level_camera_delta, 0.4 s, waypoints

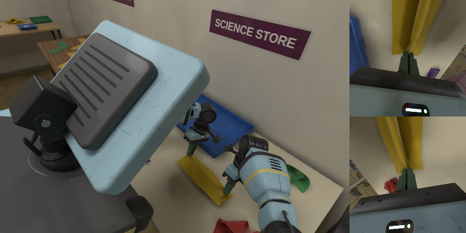R 214 666 409, -27 95 -18, 77 32 55, 2. L 86 669 593, -27 95 -19, -78 -33 -54, 3. Base. Camera 714, 1 62 79, 100 -2 0

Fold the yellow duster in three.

R511521508496500504501 L512519509498500503500 B500500500
